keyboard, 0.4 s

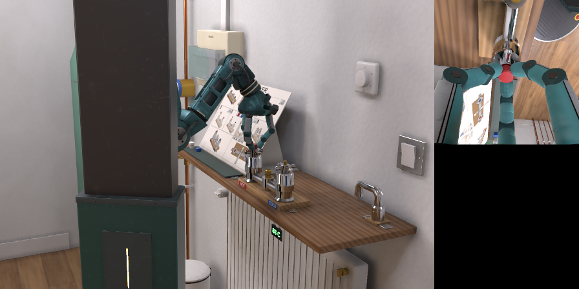R 111 376 1504, 0 100 1, -100 0 -3, 14, tips 0 -15 151, 13 7 151, -14 8 152. Base. Camera 1458, 0 24 97, 100 0 0

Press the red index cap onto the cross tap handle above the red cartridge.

> r3 x2 thumb 0 -25 15 index 30 17 23 middle -30 18 23
